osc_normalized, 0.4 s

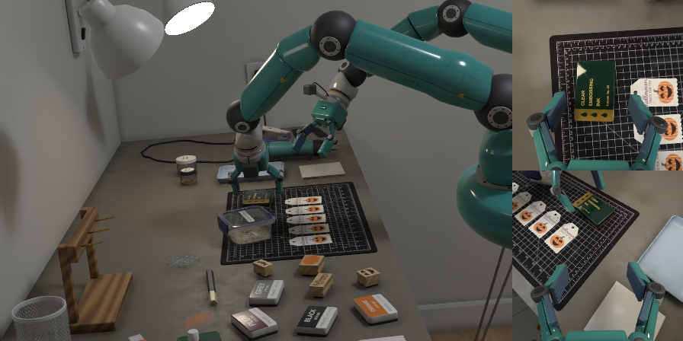R 622 131 832, 6 72 -69, 100 -8 0, 82. L 614 319 789, 31 -39 -87, -78 -62 0, 86. Camera -741 1601 1383, 70 -66 -28, -70 -71 -9

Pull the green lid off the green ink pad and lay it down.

[0.000, 0.000, 0.000, 0.000, 0.000, 0.000, -0.71, 0.016, -0.018, -0.094, 0.008, -0.008, 0.013, -0.46]
